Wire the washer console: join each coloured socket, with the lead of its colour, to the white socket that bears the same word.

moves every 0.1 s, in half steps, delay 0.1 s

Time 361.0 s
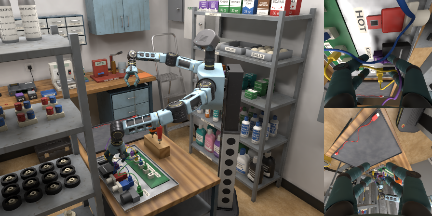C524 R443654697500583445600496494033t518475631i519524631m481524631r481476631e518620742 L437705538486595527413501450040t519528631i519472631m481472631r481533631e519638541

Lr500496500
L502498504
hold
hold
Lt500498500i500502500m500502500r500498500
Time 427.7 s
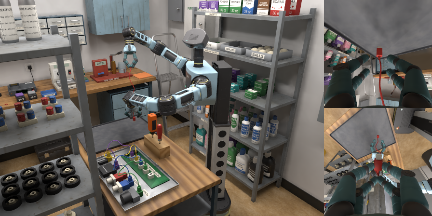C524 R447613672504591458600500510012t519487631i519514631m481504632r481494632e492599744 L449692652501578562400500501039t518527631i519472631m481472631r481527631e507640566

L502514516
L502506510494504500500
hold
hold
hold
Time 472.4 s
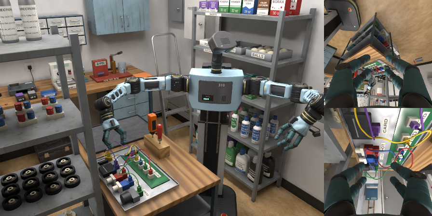C524 R440680536533584456581500559054t519465631i519535631m481536631r481465631e454633631 L628654491447584511485504401032t519524631i519476631m481476631r481524631e675624558

R468506546t500512498i500482497m500482497r500518497
R454510562t500504500i500496500m500496500r500504500
R446514574t500505500i500495500m500496500r500505500
R444520574500498502500t500504500i500495500m500495500r500505500
R452528568t500520493i500470488m500470489r500530488
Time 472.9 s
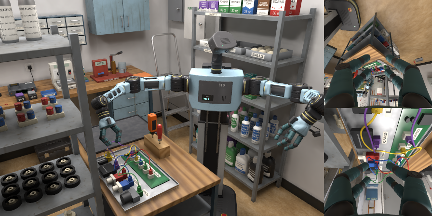C524 R433682546533583456581500559037t519473631i519526630m481527630r481474630e454634637 L628654491447584511485504401032t519524631i519476631m481476631r481524631e675624558

R460534558t500502501i500499501m500498501r500501501
R472536542t500497502
R482536530
R492526516t500496501i500508502m500507502r500492502
R498518508
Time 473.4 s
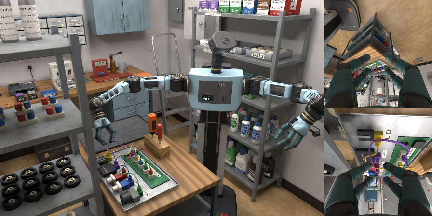C524 R424689557533584456580500560025t519478631i519519630m481520630r481481630e454635641 L628654491447584511485504401032t519524631i519476631m481476631r481524631e675624558

hold
R502504502
hold
hold
hold
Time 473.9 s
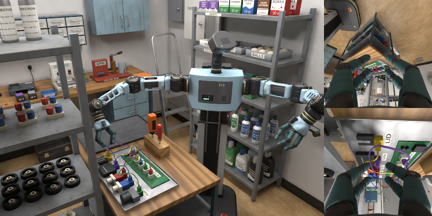C524 R423693559533584456580500560032t519476631i519524631m481524631r481476631e454635641 L628654491447584511485504401032t519524631i519476631m481476631r481524631e675624558

Rt500506500i500494500m500495500r500505500
hold
R502500502t500506500m500495500r500505500
Rt500504500i500495500m500495500r500505500
Rt500509497i500487496m500487496r500513496
Rt500502500i500497500m500497500r500503500
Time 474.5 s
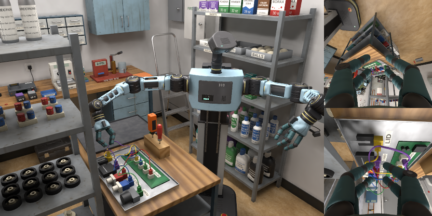C524 R423693559533584456580500560018t519483631i519517631m481517631r481482631e454635641 L628654491447584511485504401032t519524631i519476631m481476631r481524631e675624558

hold
R502500502
R502504502
R502510502
R502516502i500501500
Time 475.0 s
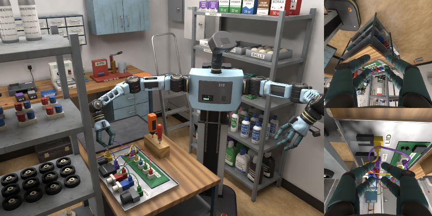C524 R423693559532584456580500560014t519485631i519515631m481515631r481485631e454635641 L628654491447584511485504401032t519524631i519476631m481476631r481524631e675624558

R502522502
R502528502
R502532502
R502530502
R502524502
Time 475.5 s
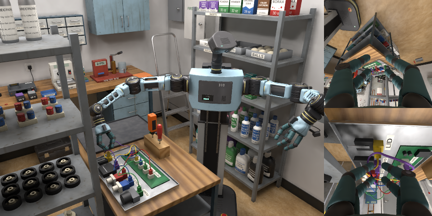C524 R423700559533584456580500560014t519485631i519515631m481515631r481485631e454636640 L628654491447584511485504401032t519524631i519476631m481476631r481524631e675624558

R502516502
R502508502
hold
hold
Rt500506500i500495500m500495500r500505500
hold
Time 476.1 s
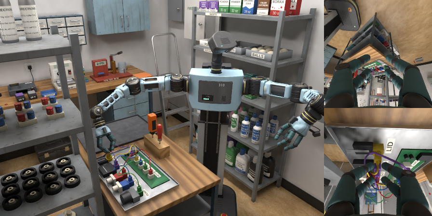C524 R423703559533584456580500560014t519485631i519515631m481515631r481485631e454637639 L628654491447584511485504401032t519524631i519476631m481476631r481524631e675624558

Rt500506500i500495500m500495500r500505500
Rt500506500i500495500m500495500r500505500
Rt500506500i500495500m500495500r500505500
Rt500501500i500494500m500495500r500505500
Ri500499499m500495500r500506500
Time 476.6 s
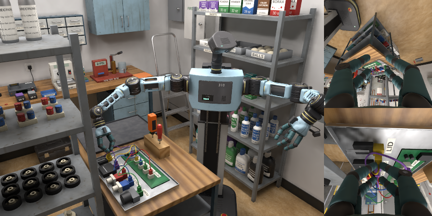C524 R423703559532584456580500560002t519492632i519510632m481508631r481491631e454637639 L628654491447584511485504401032t519524631i519476631m481476631r481524631e675624558

Rm500495500r500506500
Rm500494500r500507499
Rt500508496i500489495m500490495r500511494
Rt500509496i500487495m500489494r500512494
Rt500508497i500488496m500490494r500510494
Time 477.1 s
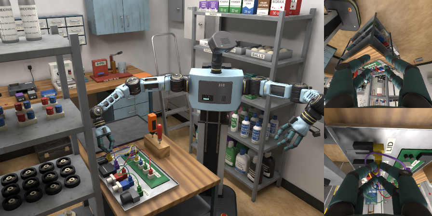C524 R423703559532584456580500560001t519492631i519510631m481505632r481494632e454637639 L628654491447584511485504401032t519524631i519476631m481476631r481524631e675624558

Ri500489496
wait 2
R502504502
R502508502
R502514502m500491496
R502522502t500508496i500488495m500490495r500512495
R502528502t500509496i500486494m500488494r500513494
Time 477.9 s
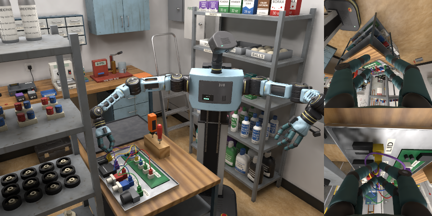C524 R423703559532584456580500560001t518492632i519509631m481505631r481494631e454637639 L629654491446584511485504401032t519524631i519476631m481476631r481524631e675624558

R502534502t500510496i500485494m500487494r500514494
R502534502t501511496i500484494m500486493r500515493
R502534502502500498500i500483493m500485492r500516492
Rt501513495i500482492m500483491r500518491
Rt501513494i500481491m500482490r500519490
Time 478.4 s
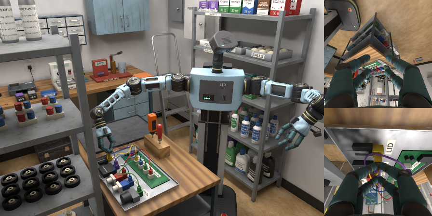C524 R423704559531584456581501559000t518492631i519509631m481505631r481494632e454637638 L630654491446584511485504401032t519524631i519476631m481476631r481524631e674624558

Rt501514494i500480490m500481489r500520489
Rt501515493i500478489m500480488r500521488
hold
Rt501517493i500476488m500478487r500523487
R500526502t501518492i500475487m500477486r500524485
R500516502i500474486m500476485r500525484
R500504502t501519491i500473485m500475484r500526483
R500492502t501520490i500472484m500474483r500527482
R502490502i500471483m500473482r500528482
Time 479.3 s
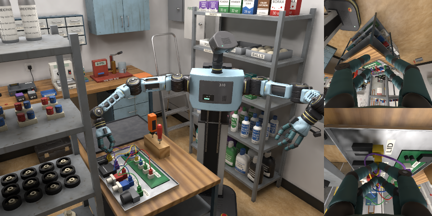C524 R423704559532584457580500559000t518492631i519509631m481505631r481495631e454637638 L629654491446584511486504401032t519524631i519476631m481476631r481524631e674624558

R502490504t501521489i500470482m500472481r500529481
R502490504i500468481m500471480r500530480
Ri500469481
Rt501517491i500474485m500476485r500524485
Rt500514494i500480490m500482490r500519490
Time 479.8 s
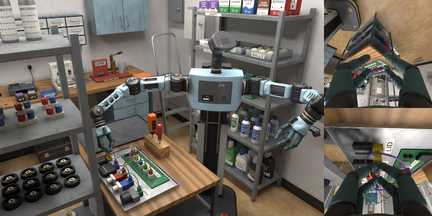C524 R423703559533584456580500560000t518493631i519509631m481505631r481495631e454637639 L628654491447584511486504401032t519524631i519476631m481476631r481524631e675624558

Rt500509496i500486494m500488494r500513494
Rt501507497i500489496m500491496r500509496
Rt501503498i500494497m500496497r500505497
Rt501495499i500502498m500505499r500495498
Rt500490500i500508499m500512500r500489499
Rt500489500i500509499r500489500
Rt500493501
hold
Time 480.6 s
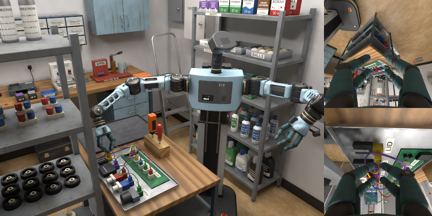C524 R423702559533584456580500560010t519487631i519513631m481512631r481488630e454637640 L628654491447584511485504401032t519524631i519476631m481476631r481524631e675624558

Ri500501500m500502500
hold
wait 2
R502490502
R502482502
R500468504
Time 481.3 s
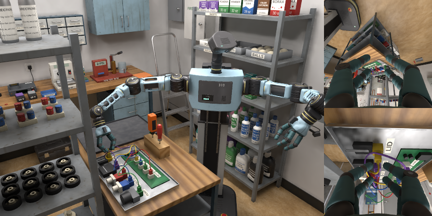C524 R423702559533584456580500560020t519482631i519518631m481518631r481482631e454637640 L628654491447584511485504401032t519524631i519476631m481476631r481524631e675624558

R500458506
R498444508
R496434510
R494426512
R494420514
